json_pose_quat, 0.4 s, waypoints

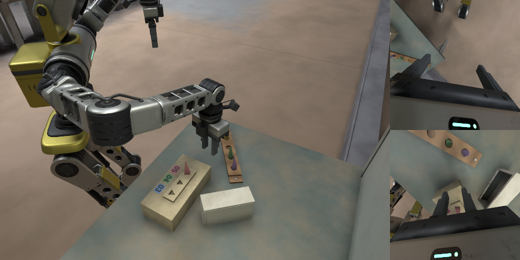R 453 -323 133, 0 -1 -100, 53 -85 1, 31. L 330 88 344, 0 0 -100, 0 100 0, 110. Base. Camera 306 -907 728, 13 75 -65, 98 -19 -2
{"right": {"position": [0.453, -0.323, 0.133], "rotation": [0.003, 0.961, 0.277, -0.003], "gripper": 0.031}, "left": {"position": [0.330, 0.088, 0.344], "rotation": [0.000, 0.000, 1.000, 0.000], "gripper": 0.110}, "base": [0.000, 0.000, 0.000]}

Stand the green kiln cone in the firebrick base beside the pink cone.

{"right": {"position": [0.548, -0.276, 0.088], "rotation": [-0.001, 0.993, 0.114, 0.001]}, "left": {"position": [0.330, 0.089, 0.343]}}
